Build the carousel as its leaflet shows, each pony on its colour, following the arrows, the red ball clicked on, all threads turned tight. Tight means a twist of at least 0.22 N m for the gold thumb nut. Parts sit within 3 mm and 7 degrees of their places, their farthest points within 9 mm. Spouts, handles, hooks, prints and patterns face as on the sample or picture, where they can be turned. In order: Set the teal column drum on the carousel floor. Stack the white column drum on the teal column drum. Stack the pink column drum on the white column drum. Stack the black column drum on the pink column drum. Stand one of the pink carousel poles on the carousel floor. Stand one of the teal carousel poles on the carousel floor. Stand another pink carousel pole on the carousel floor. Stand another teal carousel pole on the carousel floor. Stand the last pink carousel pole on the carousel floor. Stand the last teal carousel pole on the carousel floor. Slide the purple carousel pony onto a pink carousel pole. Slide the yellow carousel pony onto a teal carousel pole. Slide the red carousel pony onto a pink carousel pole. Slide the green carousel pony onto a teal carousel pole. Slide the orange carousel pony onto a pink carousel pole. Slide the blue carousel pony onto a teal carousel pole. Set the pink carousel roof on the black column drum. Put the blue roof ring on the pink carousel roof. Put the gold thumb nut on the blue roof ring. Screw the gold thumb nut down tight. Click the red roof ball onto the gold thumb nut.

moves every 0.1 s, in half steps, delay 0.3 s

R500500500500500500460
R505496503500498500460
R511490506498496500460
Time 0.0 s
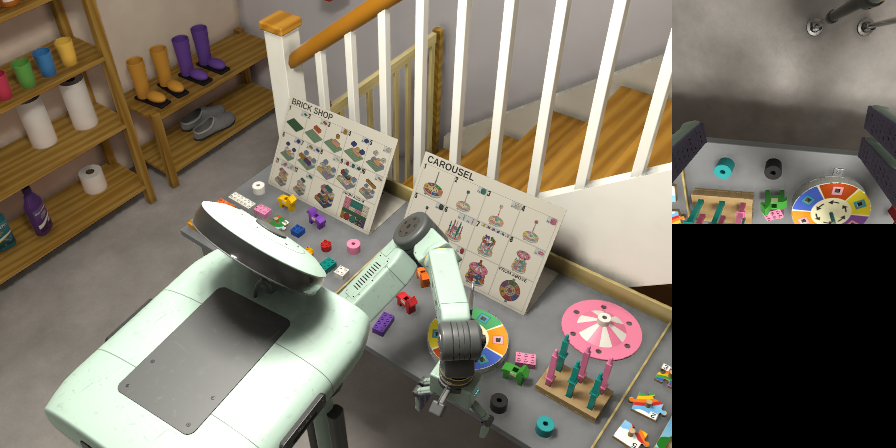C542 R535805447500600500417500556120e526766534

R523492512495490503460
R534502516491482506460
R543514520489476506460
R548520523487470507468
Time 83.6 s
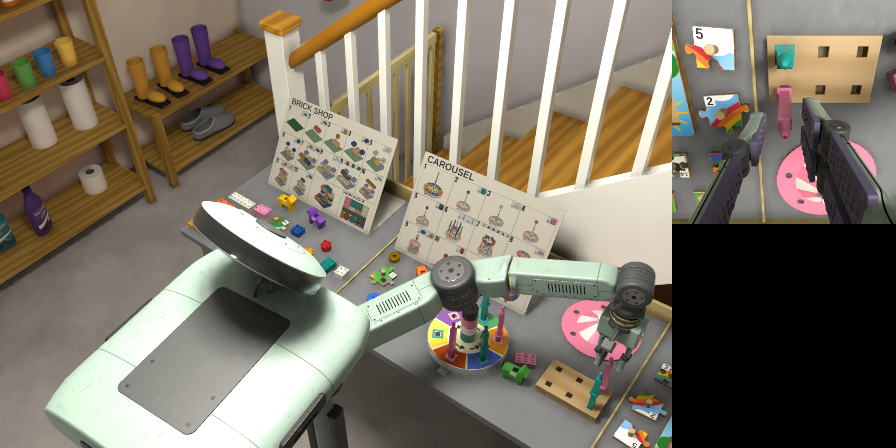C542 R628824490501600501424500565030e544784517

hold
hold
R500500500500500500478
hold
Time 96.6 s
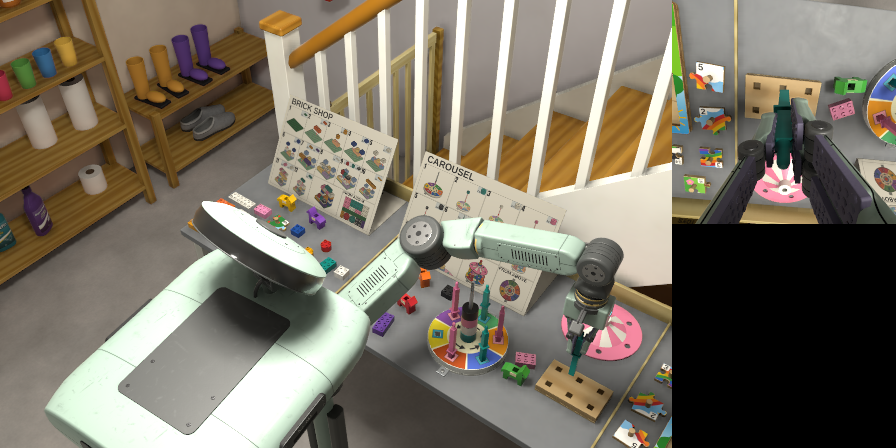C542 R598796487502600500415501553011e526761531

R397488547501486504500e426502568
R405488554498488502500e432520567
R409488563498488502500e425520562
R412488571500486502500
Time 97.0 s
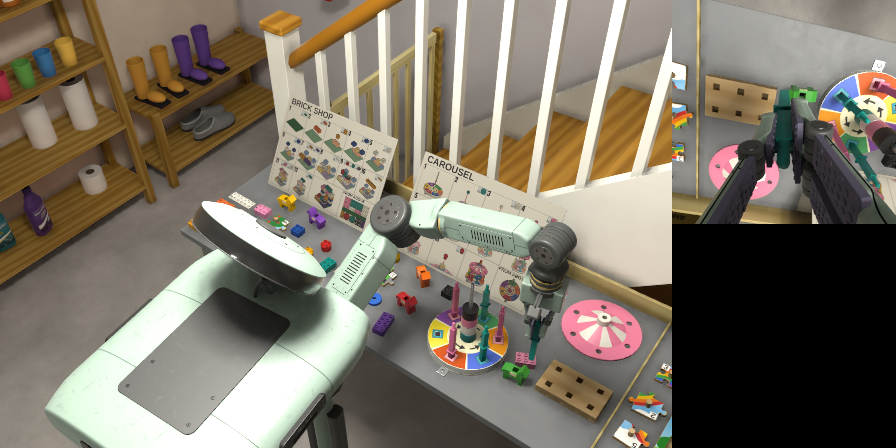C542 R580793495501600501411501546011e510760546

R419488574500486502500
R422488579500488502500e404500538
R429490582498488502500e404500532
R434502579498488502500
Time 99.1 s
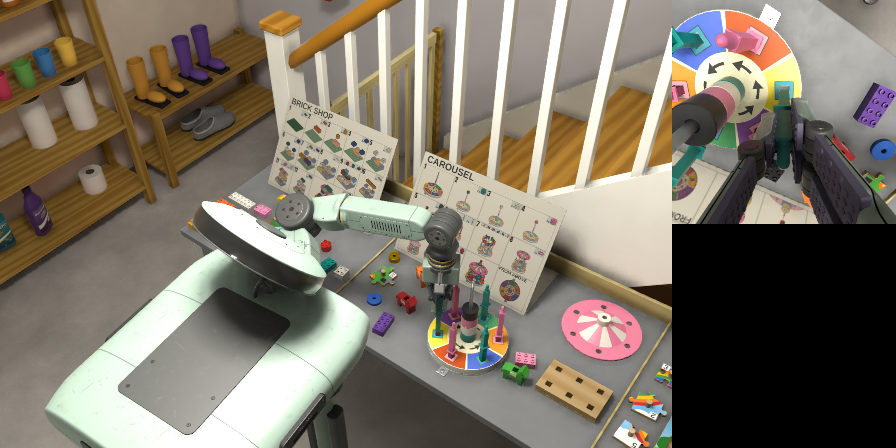C542 R539822536500600500401500517011e457778570

R500526500500500498500
R500526500
R500524500
R502520500
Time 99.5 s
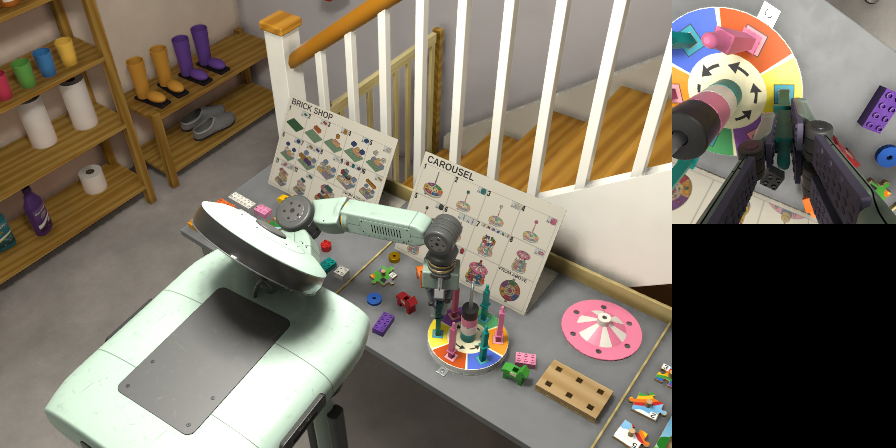C542 R539827536500600500401500517011e456781571

R500514500
hold
hold
R502508500
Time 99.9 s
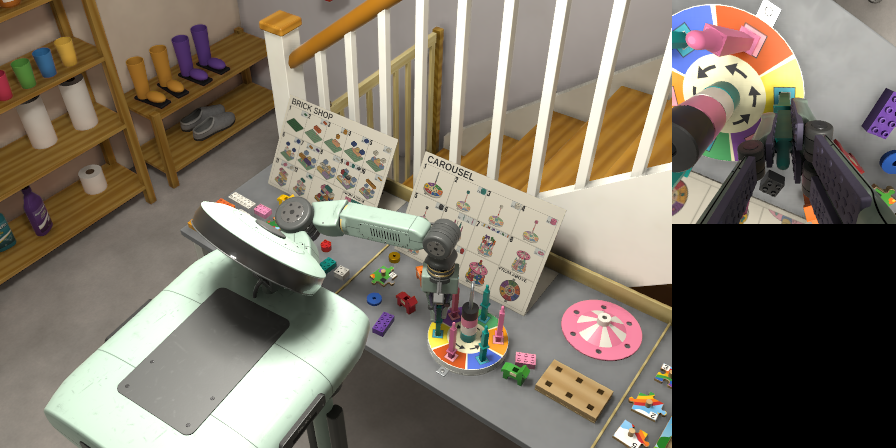C542 R539829536501600500401501517011e456782571

R502502500498500502513
hold
R500500500500500500500
hold
hold
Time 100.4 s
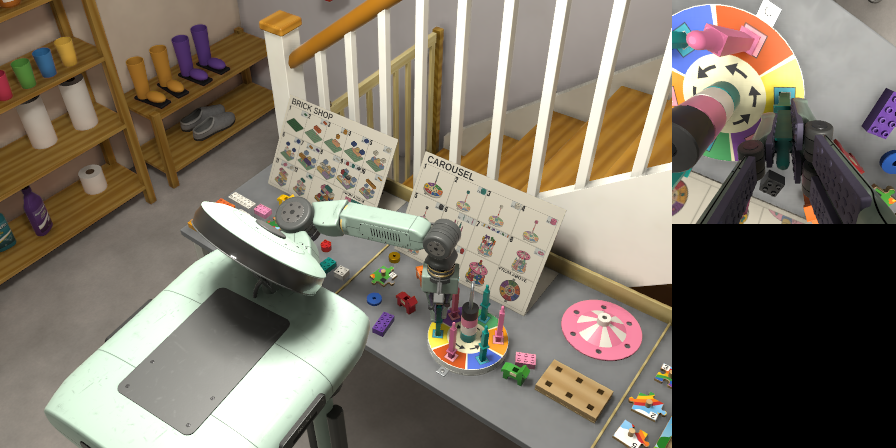C542 R539830536500600500401500517013e456782571

hold
R500486500
R500470500
R500448500
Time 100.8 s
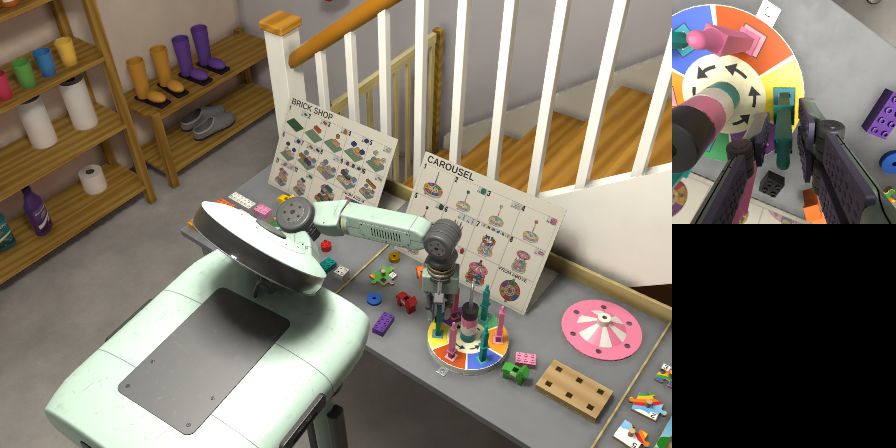C542 R539830536500600500401500517024e456782571

R498432500
R495434507
R487450519500498500500
R470472545500494500500
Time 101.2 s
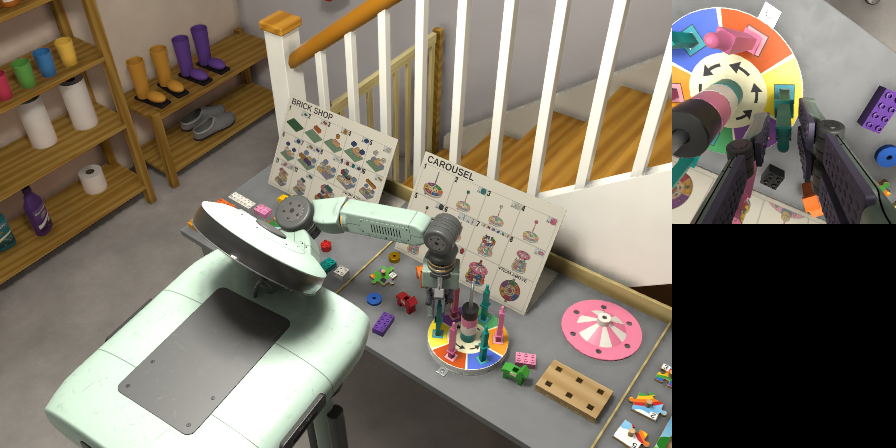C542 R539822536501600500401501517024e456777570

R452488567500488500518
R441500583500482500500e417498484
R437506592500478500500e409488476
R437510592500478502500e418494476
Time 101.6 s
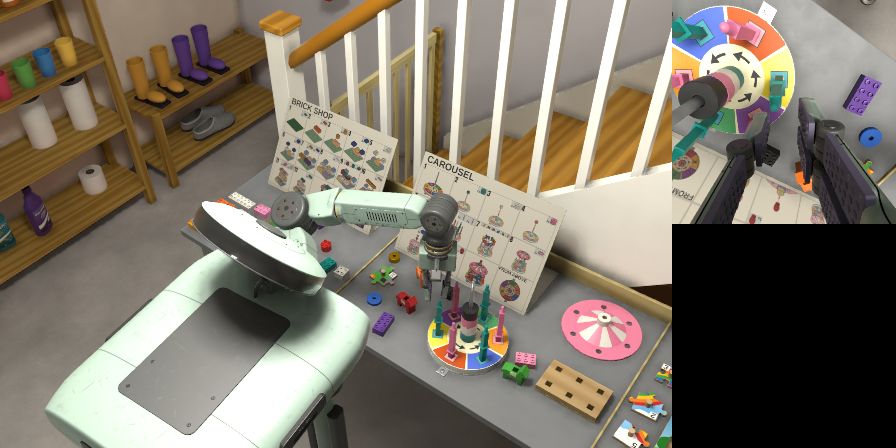C542 R535813543501600500401501514024e449776569

R435514593500478502500
R435516593500476502500
R436516588502478500500e442502475
R437516590502478500500e447486470
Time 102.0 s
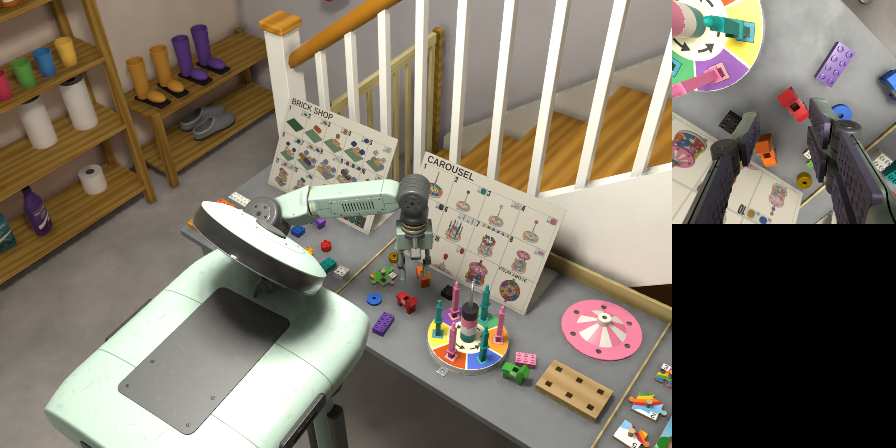C542 R521814562501600500400501499042e432776564

R435516593502478502500e456492474
R435516593500476502500e466508484
R437518590500478500500e471516489
R435516593502478500500
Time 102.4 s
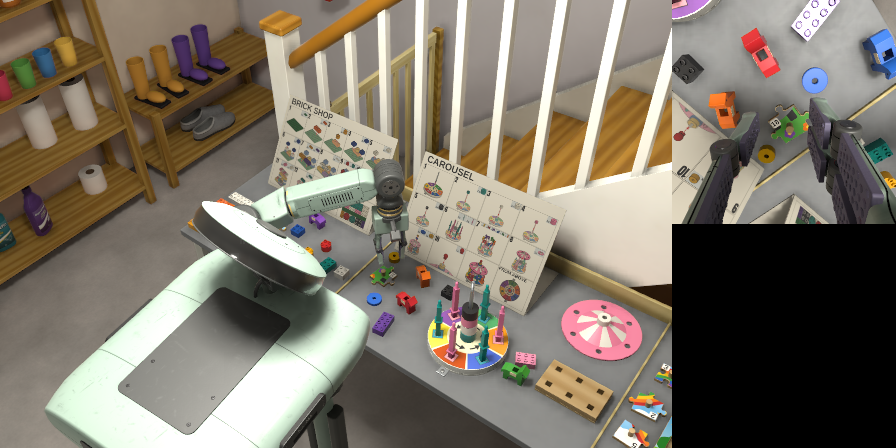C542 R508817581501600500402501482042e421776559

R437516590502478500500
R437516592502476502500
R437516592500478502500
R435518593500478502500
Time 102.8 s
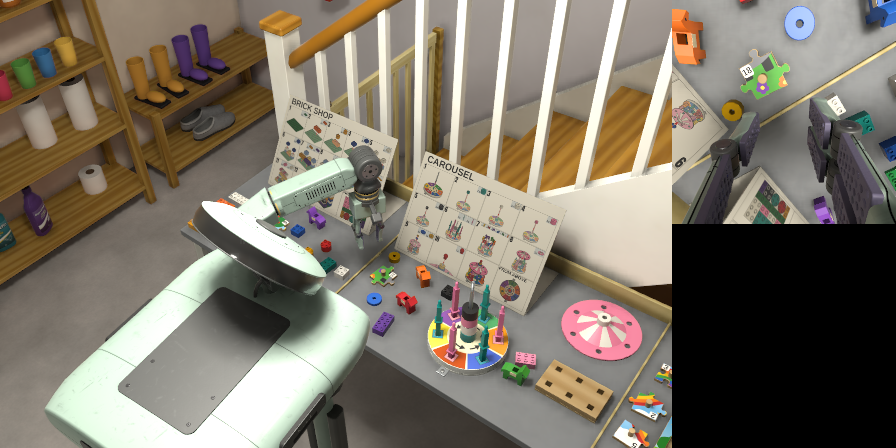C542 R494821600501600500406501467042e416780558

R439518590502478500500
R439518592502476500500
R441518590502478502500
R439520592502478502500
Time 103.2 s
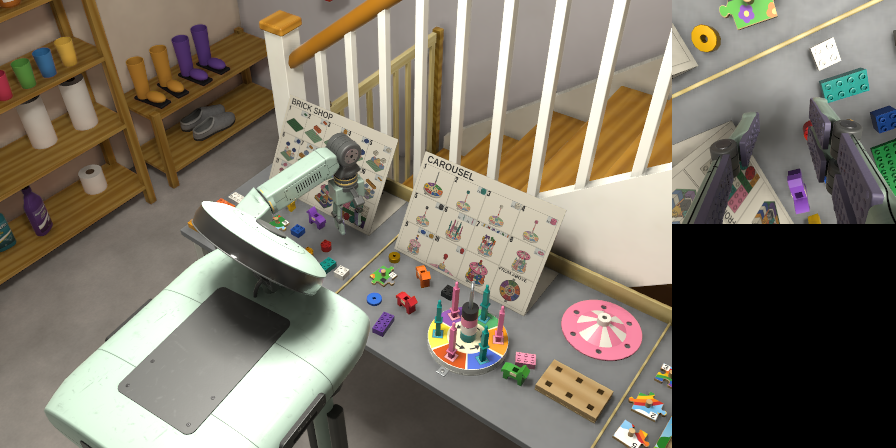C542 R481824619500600499412500452042e417782559

R441524590502478502500
R444530585502482502500
R453536571502486500500
R469534549
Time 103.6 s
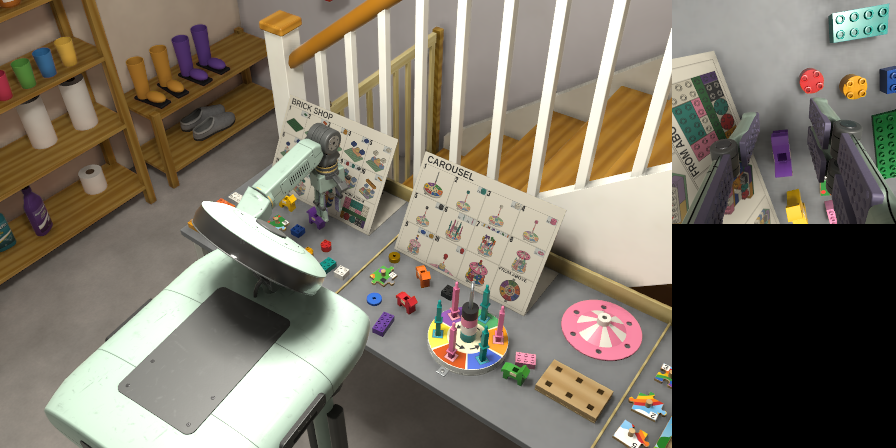C542 R466829640500600499423500436042e423785563

R485528527
R498516511502500502500
hold
hold
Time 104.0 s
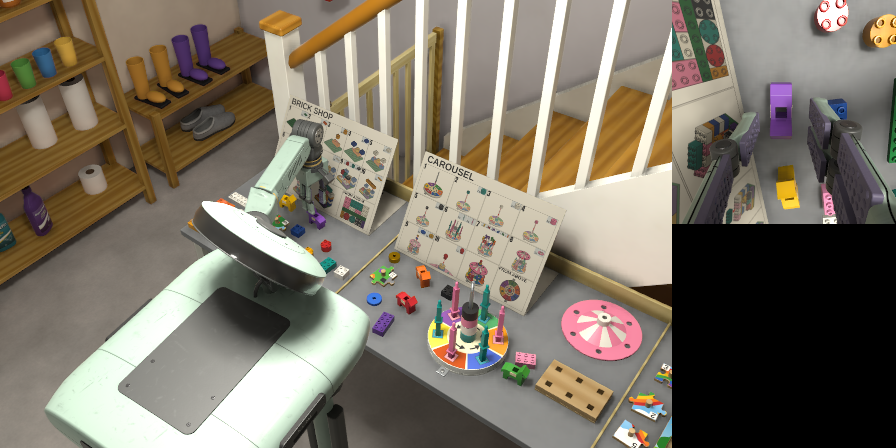C542 R458835651501600499427500432042e429789567

hold
hold
hold
R502510500
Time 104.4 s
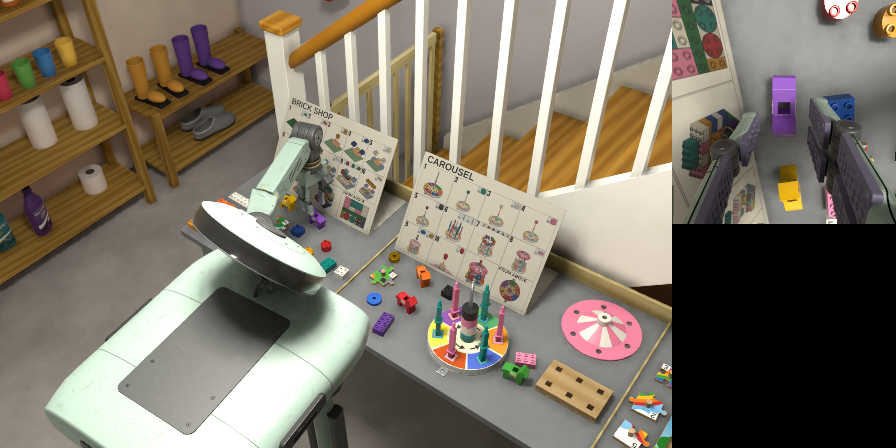C542 R458836651500600500427500431042e429789567

R502524500
R502540500
R500550500500500500492
R500544500
R500528500
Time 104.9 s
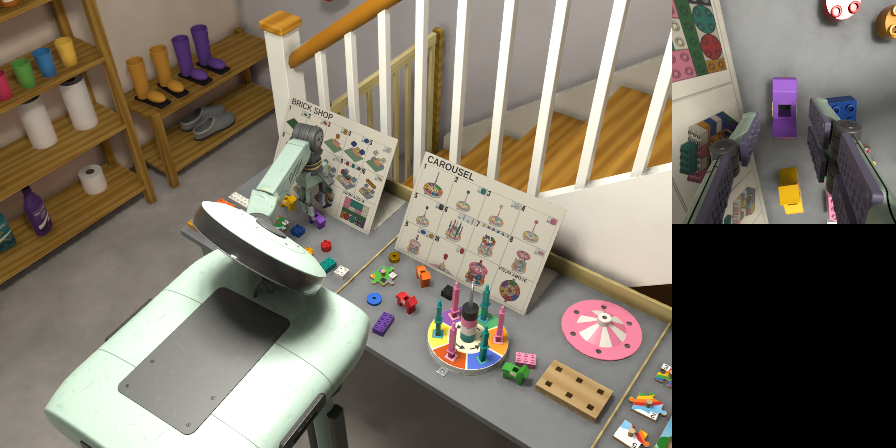C542 R459839651500600500427500431042e428791567

R500512500
R500504500
hold
R500500500500500500484
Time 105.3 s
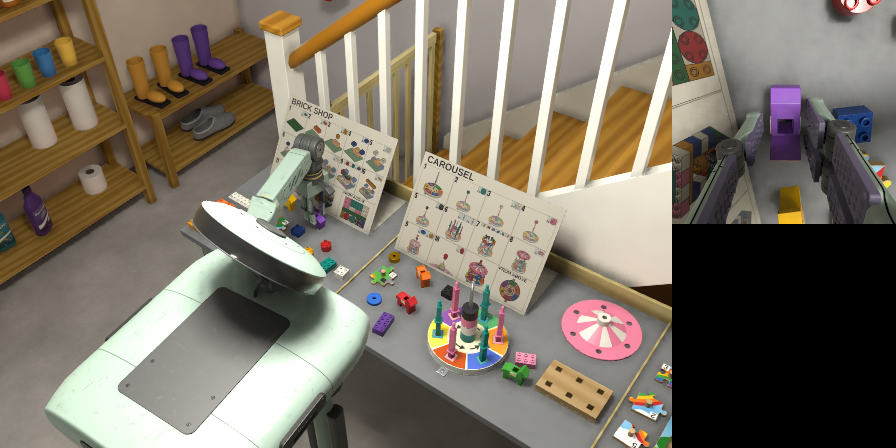C542 R459847651500600500427500431034e427794567

hold
hold
hold
hold
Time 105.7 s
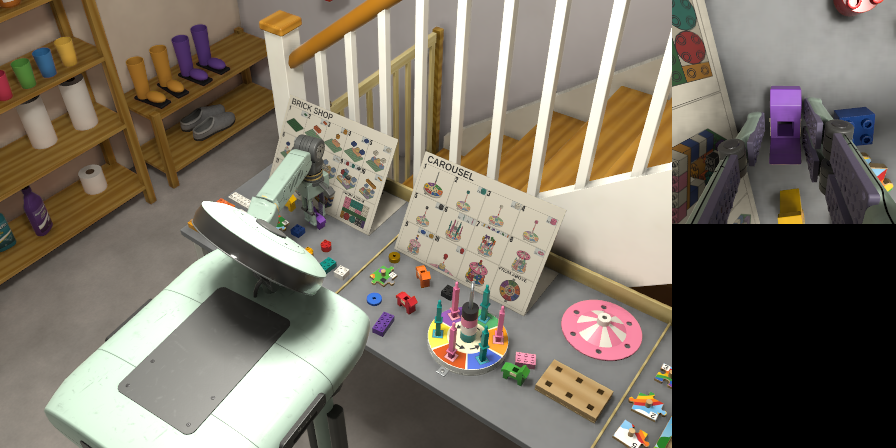C542 R459847651500600500427500431028e427794567

hold
R500500500500500500490
hold
hold
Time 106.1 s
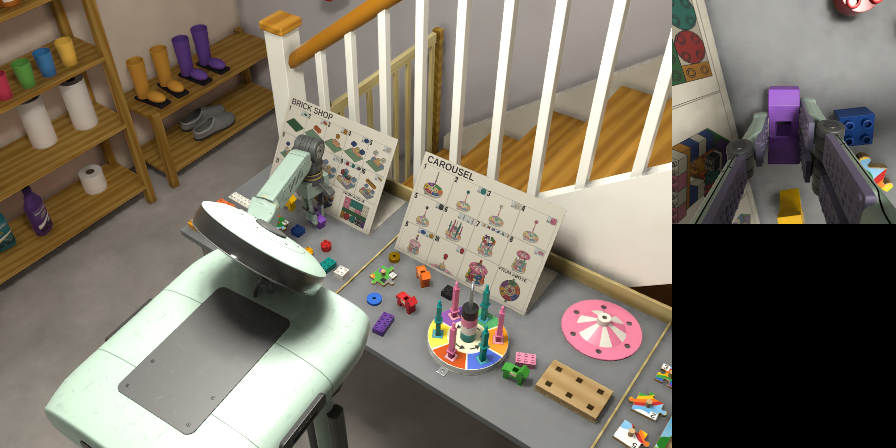C542 R459847651500600500427500431024e427794567

hold
hold
R502488500
R504472497
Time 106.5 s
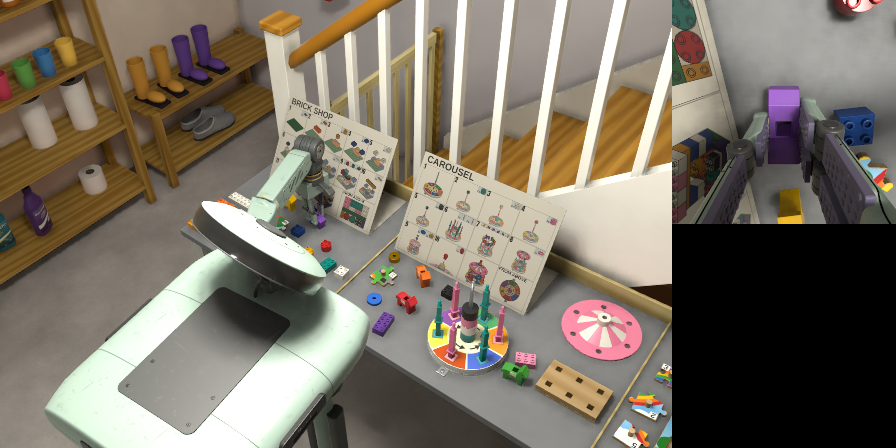C542 R459847651500600500427500431023e427794567

R510450488500496500500
R520434478500490500500
R537428460500484500500
R550438445500478500500
R562448432500474500500
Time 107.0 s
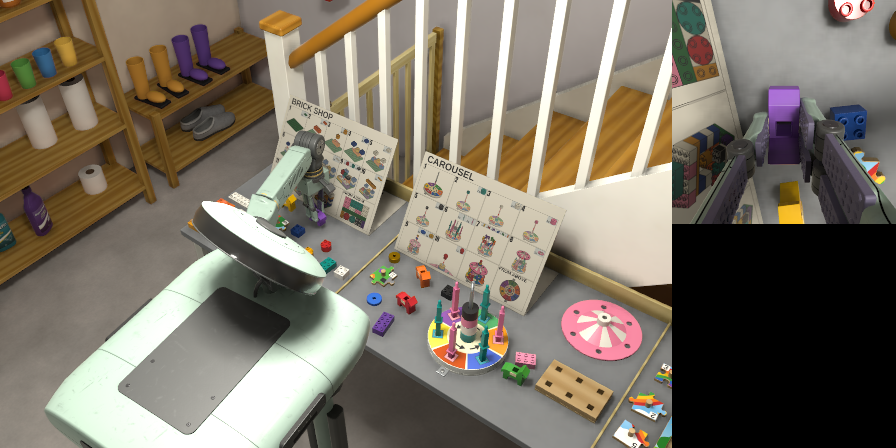C542 R460840650500600500429500430023e427790566

R568456425498472498500
R570466423498474498500
R572470422498474498500
R574474420498472498500
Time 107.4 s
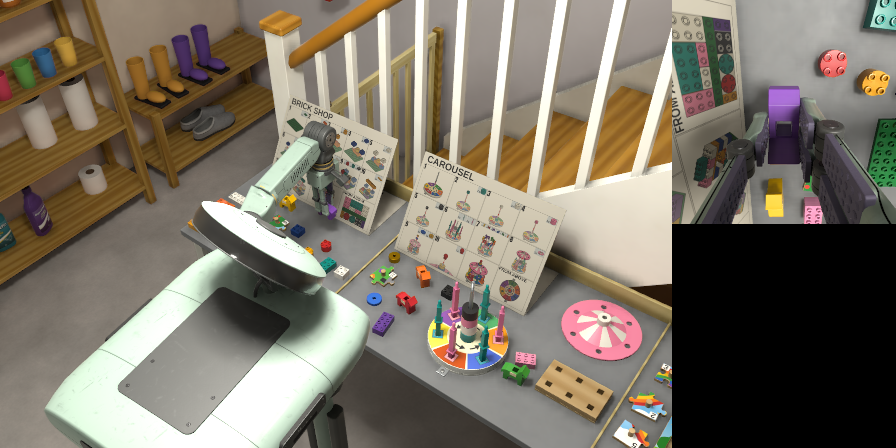C542 R471828638499600501441501419023e423783562

R574476422498472498500
R574478420498472500500
R574478422498474500500
R575476419500474498500
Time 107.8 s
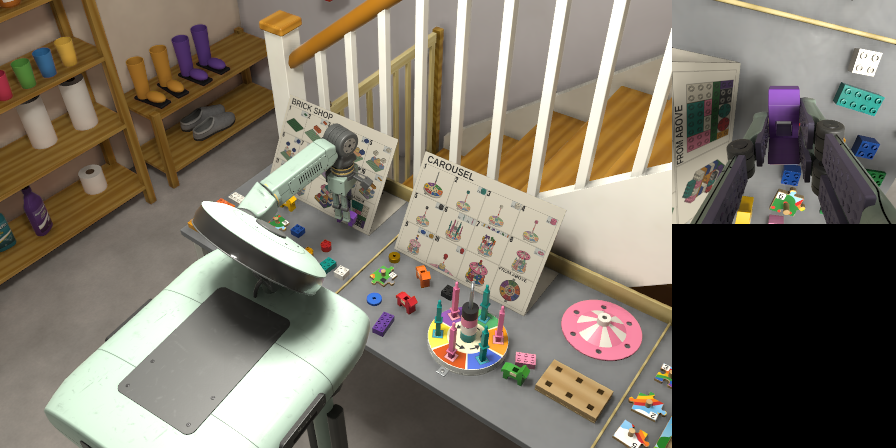C542 R486822621500600501458501409023e422778560

R575476419500472498500
R574478422498472498500
R575476419498472498500
R574476420498474500500
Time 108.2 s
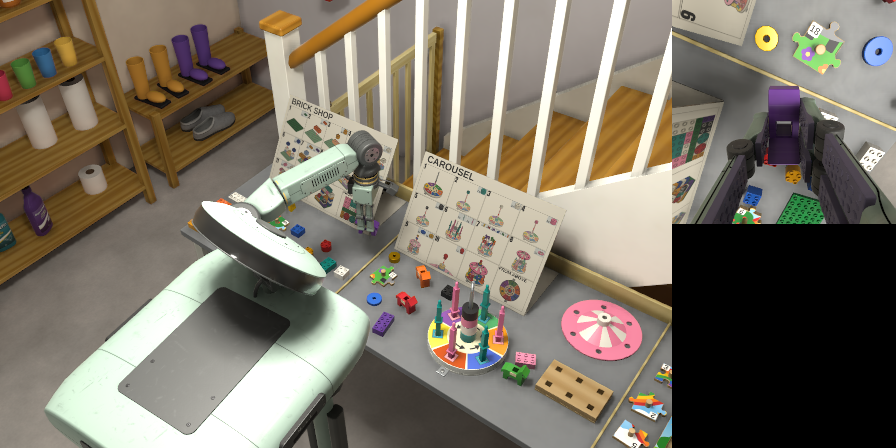C542 R501817605500600501476501403023e425772560

R574476420500474500500e546490513
R572478422500474498500e548496515
R574478422500472498500e555500518
R572476422500472500500e560496516
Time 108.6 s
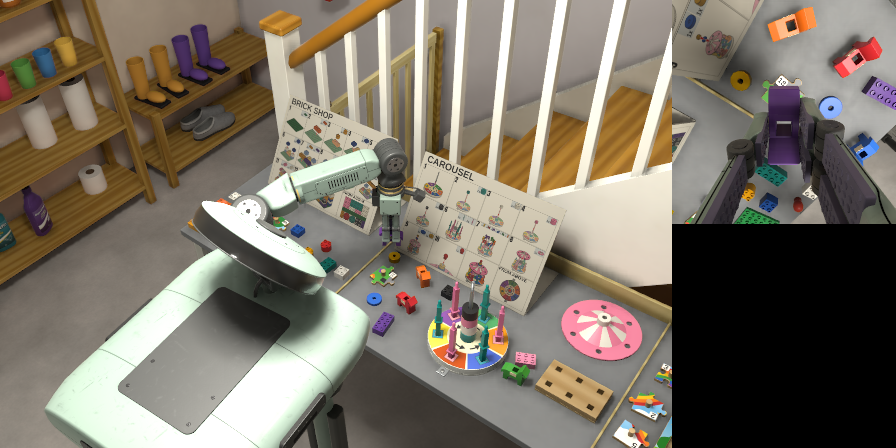C542 R518811586499600500498500400023e433766561

R575478419498472500500
R575482419498472500500e571486508
R572486422500474498500e571496508
R569494427500478498500e569500506
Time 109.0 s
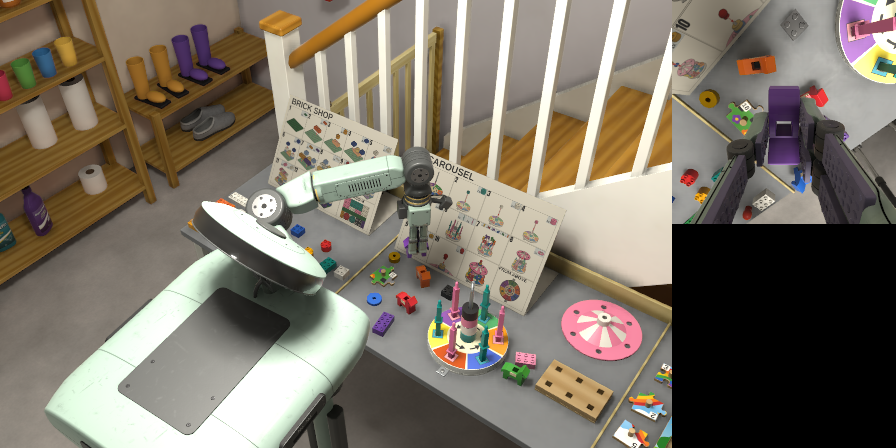C542 R534807569500600500518500402023e446765563

R562500432500484500500e569514510
R541510453500490500500e551520512
R522516477
R509512492
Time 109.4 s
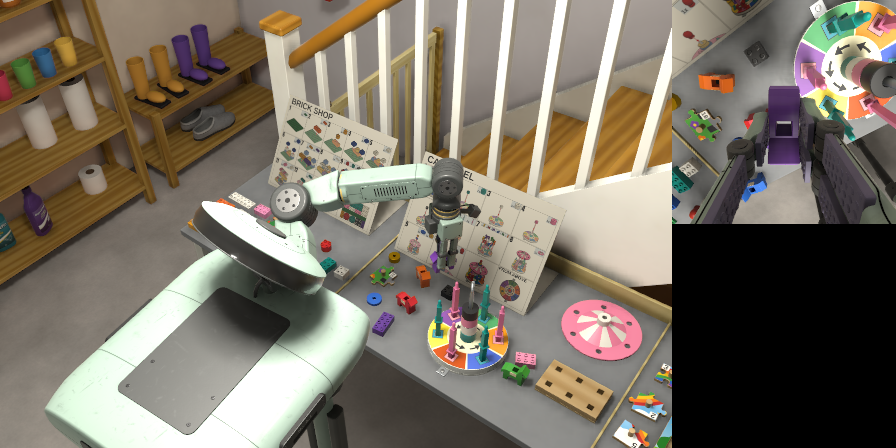C542 R546805556500600500532500405023e461765565

hold
hold
hold
R498504500504502499500
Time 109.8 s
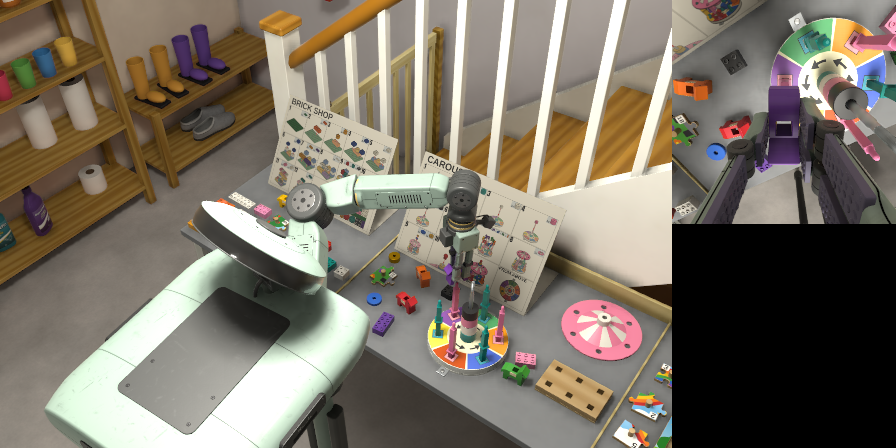C542 R551807551500600500535500406023e464767566

R498508498505504497500
R498516498505504497500
R498522500
R500528502
R500528502
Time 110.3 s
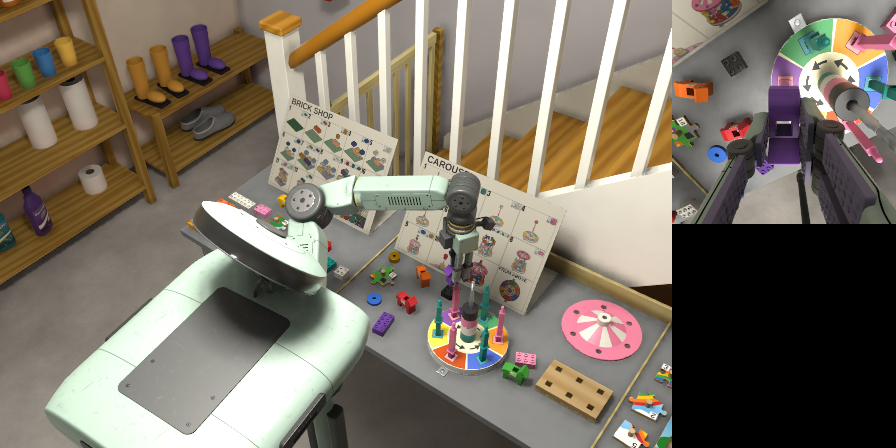C542 R551808551501600503533502406023e463767566

R500532500
R500536500
R500542500
R498548500
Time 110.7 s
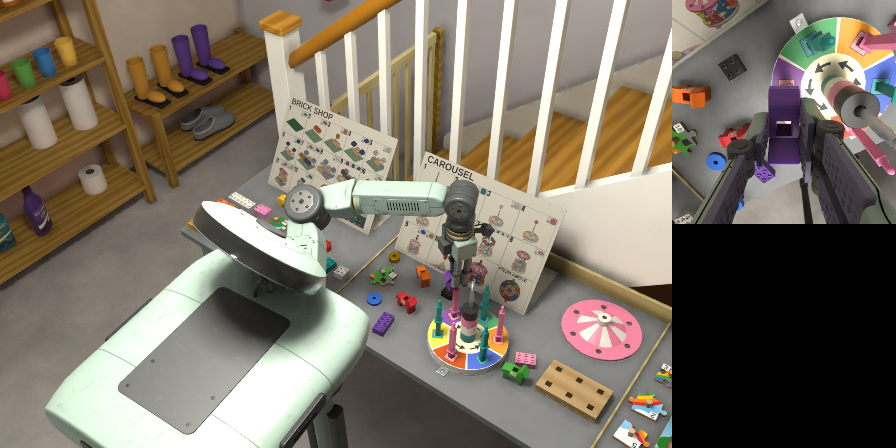C542 R550814551501600503533503406023e463769567

R500560500
R500570500
R502570500
R500562498
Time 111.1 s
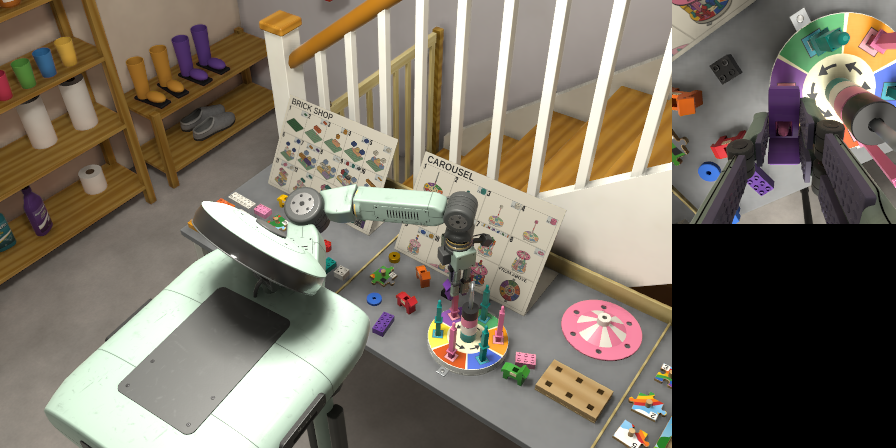C542 R550823551501600503533503406023e462774569

R500540500
R500526500
hold
hold
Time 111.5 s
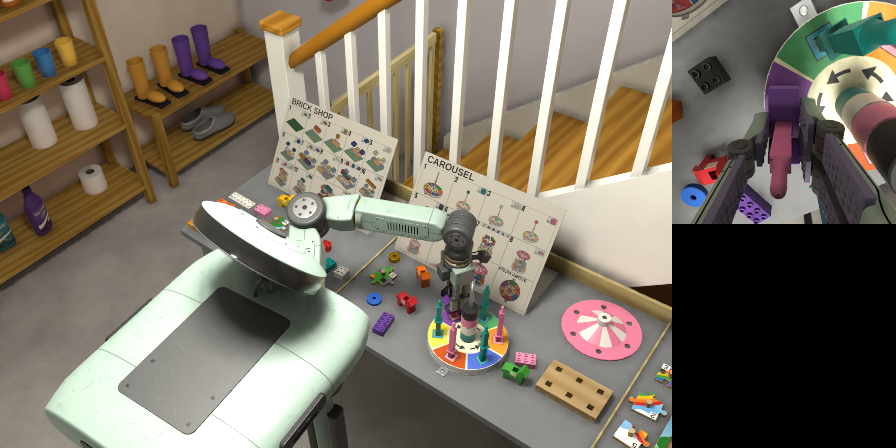C542 R550838551501600503533503406023e462779571

hold
R498504500502500500512
hold
hold
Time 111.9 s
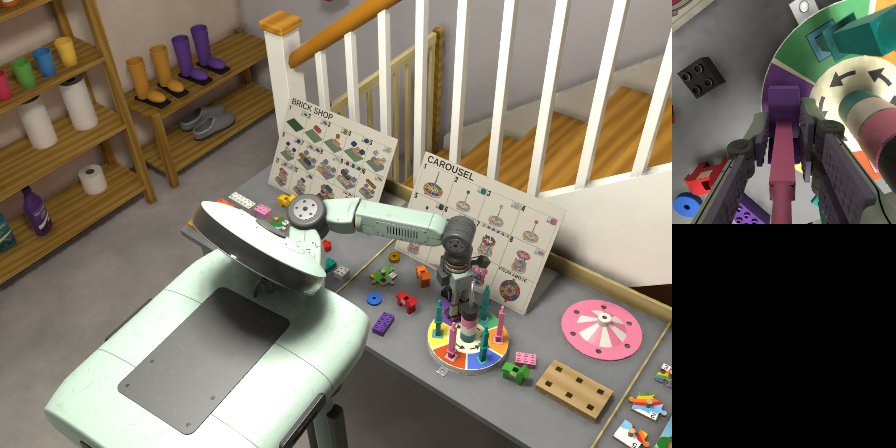C542 R551839551502600503533503406023e462780571

hold
hold
hold
hold
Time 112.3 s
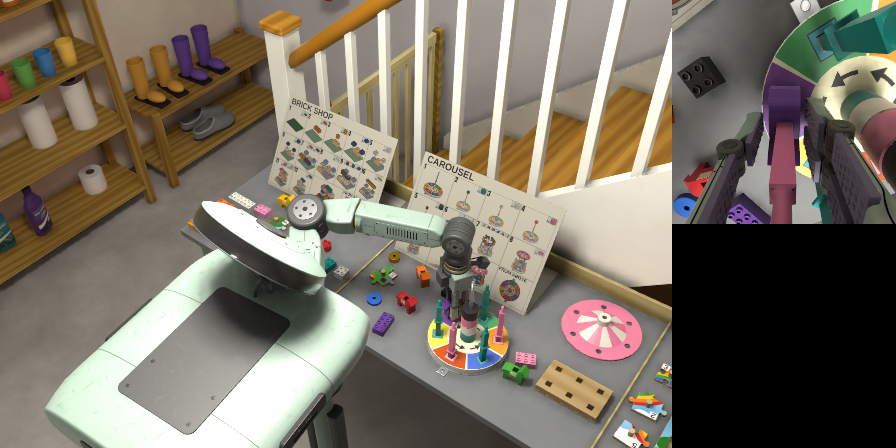C542 R550839551502600504533503406036e462780571

hold
R500484500
R500466500
R500436500
R500412500500502500506
R502392500498508500500
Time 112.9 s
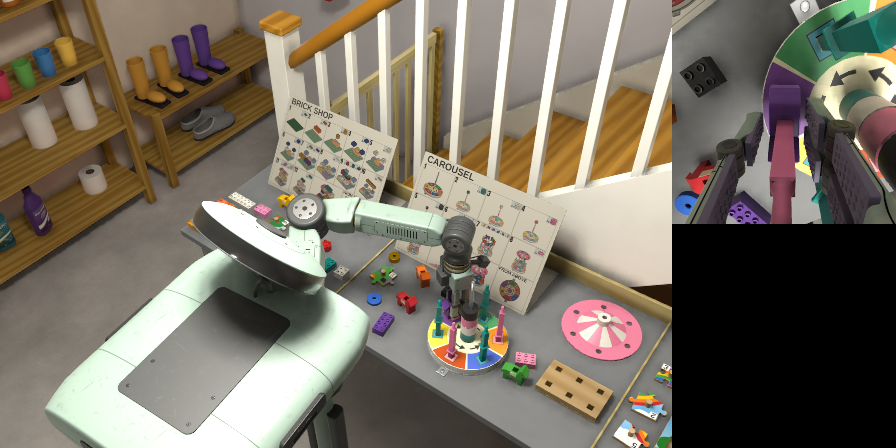C542 R550836551502600504533503406036e462778571

R500388500498512502500
R496384503500516502500e509462484
R491388508500516500500
R483398518498516500500
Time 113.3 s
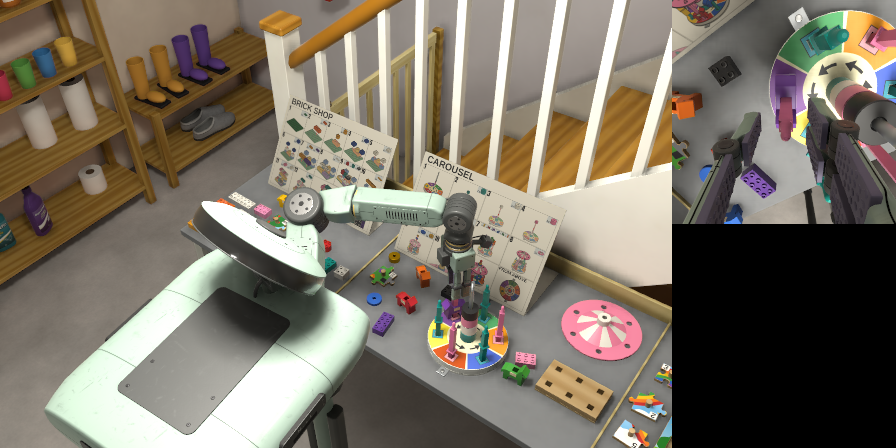C542 R550815551502600503528503404042e462769567

R473412528498516502500
R461434540500514502500
R451454551500514500500
R439480561500514500500
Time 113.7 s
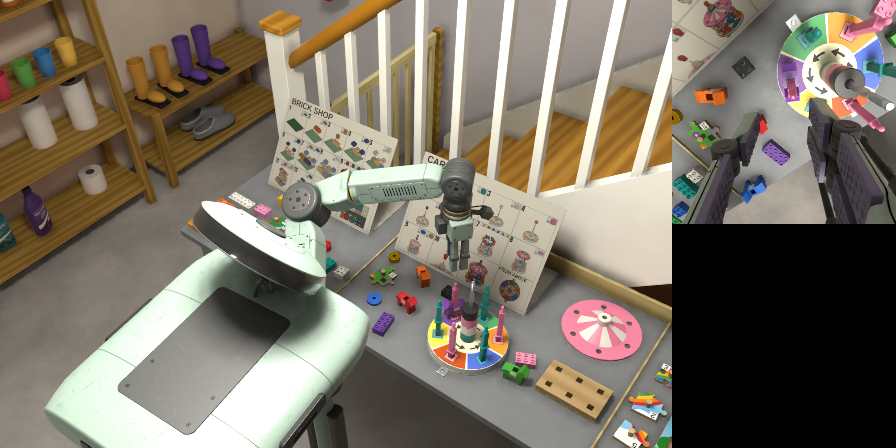C542 R547794554502600503517502401042e462763564

R431500571500516502500
R428522576500516502500e433524501
R426536576500516502500e425518495
R424542577500518502500e427522492
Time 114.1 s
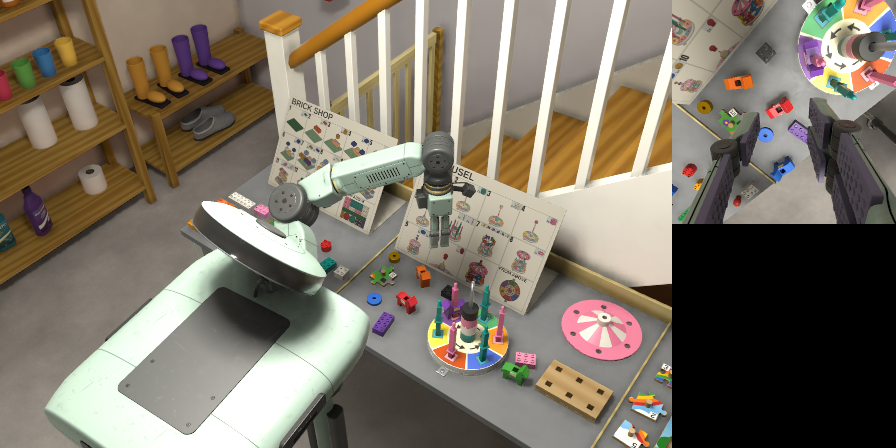C542 R533789568502600502504502400042e452766565

R423542575500518500500e428514486
R422546577500518500500e434520487
R425544574500518502500e445522489
R424546577500518502500e448514484
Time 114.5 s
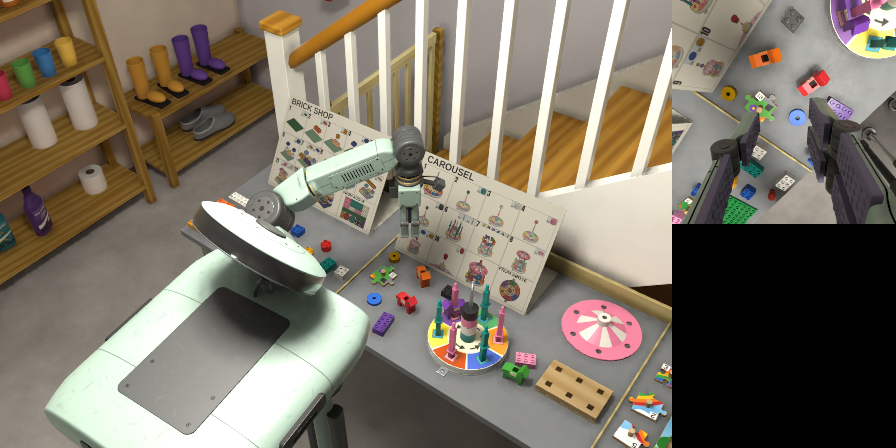C542 R519797582502600502493502400042e436770563

R424546577500518502500e454514485
R424544577500518500500e459526490
R424546577500518500500e466530495
R426544576500518502500e471510488
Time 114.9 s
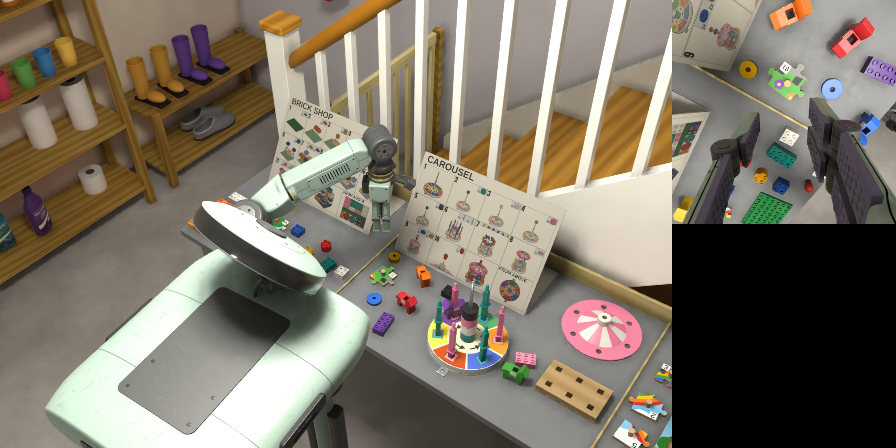C542 R503806598501600501481501402042e425774560

R423544575500518502500e475506489
R423544575502518502500
R426548576502518500500
R426552576500518502500
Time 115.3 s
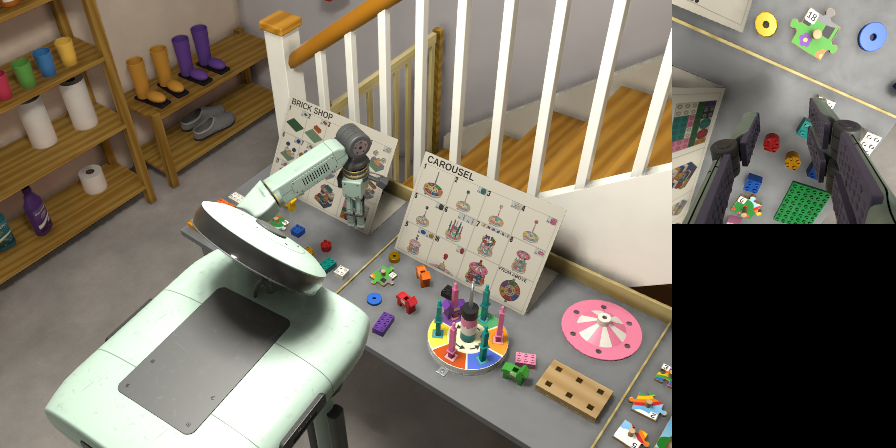C542 R485816616501600500466500406042e419778559

R425552574500518502500
R434554566502514502500
R442556559502510500500
R461550540
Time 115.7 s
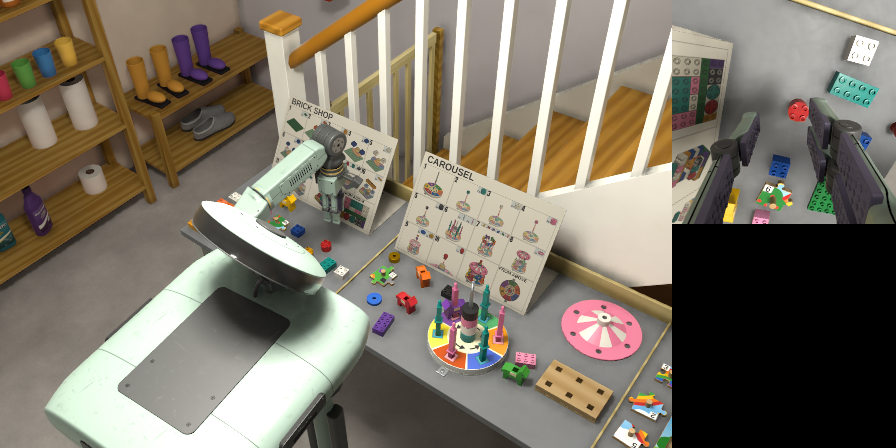C542 R472826630501600500456500410042e417784560

R482534522502504502500
R495518507502502502500
hold
hold
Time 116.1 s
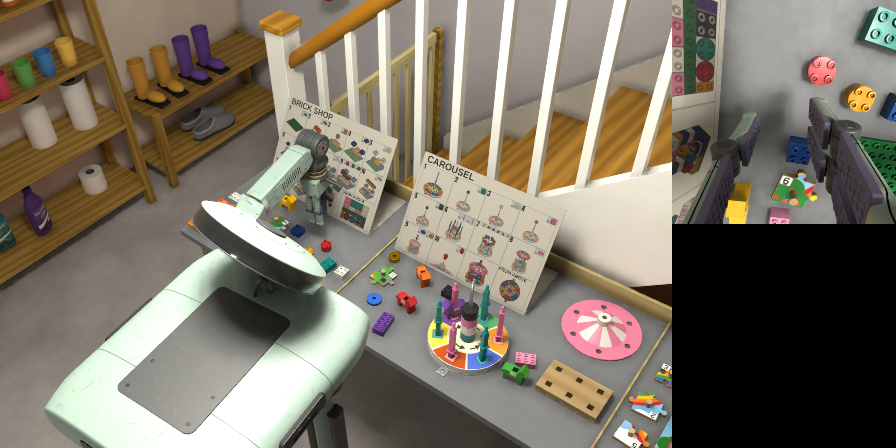C542 R463836639501600500451500413042e418790561

hold
B501502500
B503509500
R500500502 B507519500
B510527500
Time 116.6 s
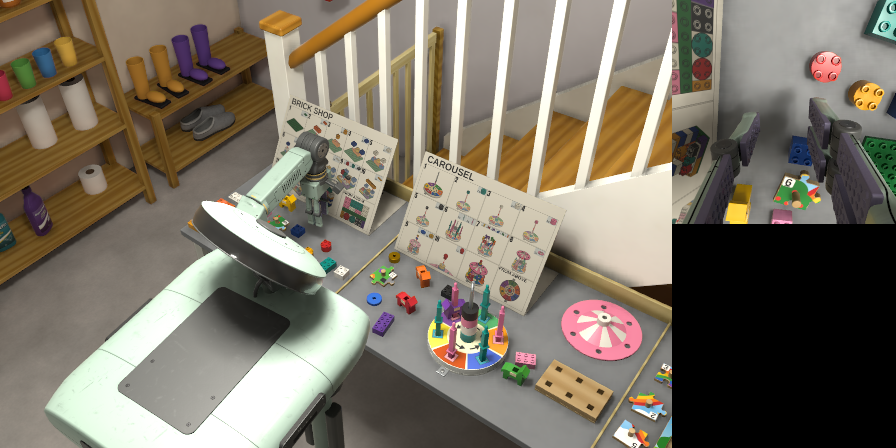C542 R463836639500600501451501413042e417790562

B512533500
B513536500
B513535500
B511530500
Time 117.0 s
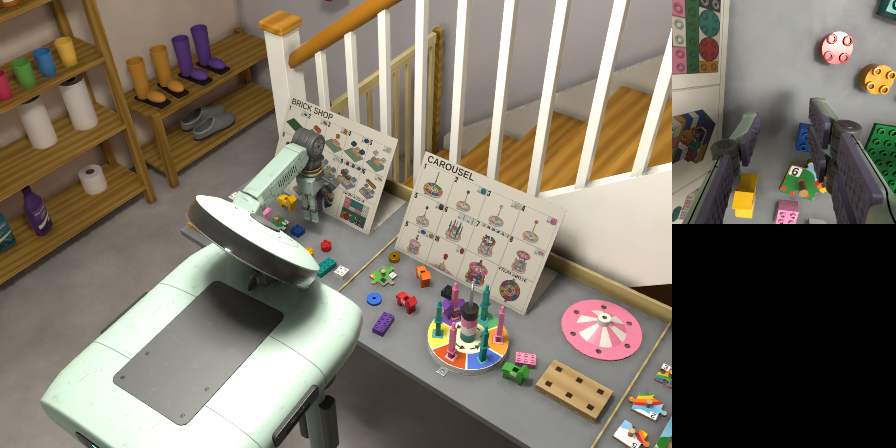C542 R456836648500600501451501413042e411790570

B508523500
B505514500
hold
hold
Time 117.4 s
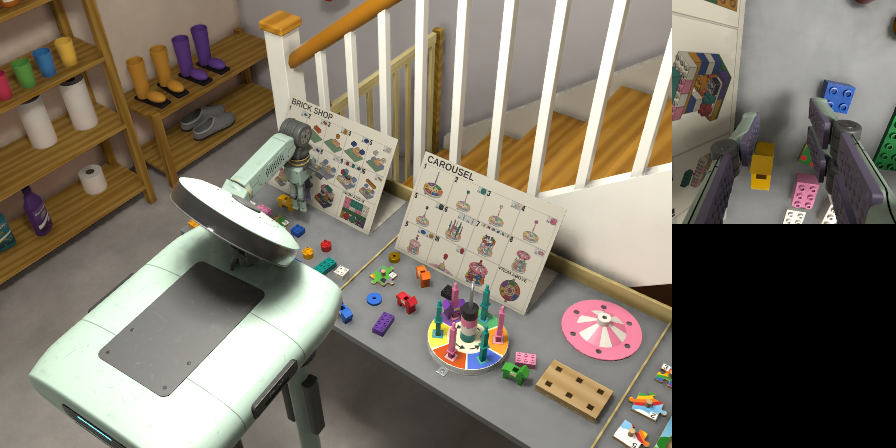C542 R449837658501600500451501413042e403790581

hold
hold
hold
hold
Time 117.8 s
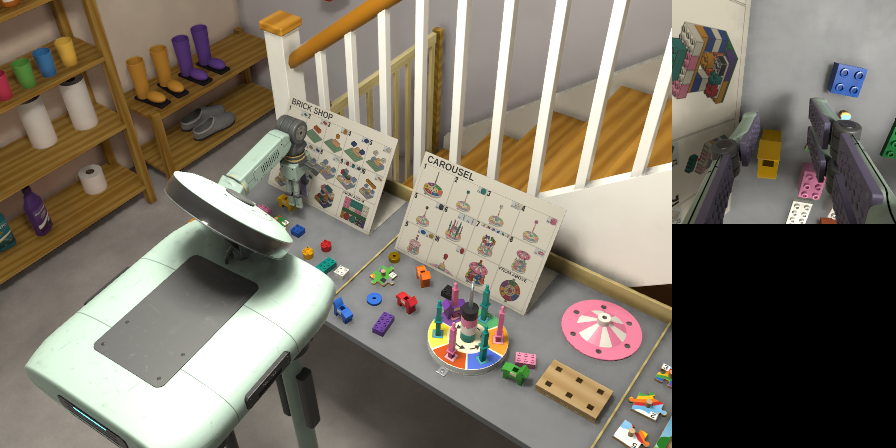C542 R448836660501600500451501413042e402790583

hold
R496490503500502500500
R491482508500504500500
R475478526500508500500
R457482541500510500500
